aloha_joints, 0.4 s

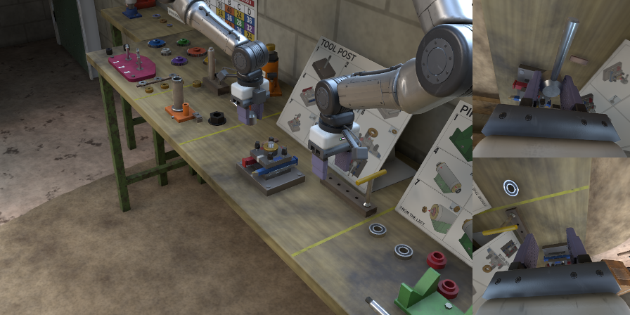R joints -29 54 -65 121 -9 -63 -6, -22 -248 179, 0 0 -100, -100 8 0, 51. L joints -12 34 -75 107 -4 -71 -7, 33 126 121, 0 -1 -100, 100 6 0, 35. Torso joints 710. Base. Camera -717 -904 818, 47 69 -55, 82 -57 -1
[-0.214, 0.598, -1.314, 1.872, -0.072, -1.238, -0.128, 0.38, -0.504, 0.936, -1.136, 2.112, -0.159, -1.103, -0.105, 0.54, 0.710, 0.000, 0.000, 0.000]

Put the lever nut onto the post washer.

[-0.299, 0.521, -1.220, 1.866, -0.122, -1.278, 0.085, 0.00, -0.504, 0.936, -1.136, 2.112, -0.159, -1.102, -0.105, 0.54, 0.710, 0.000, 0.000, 0.000]
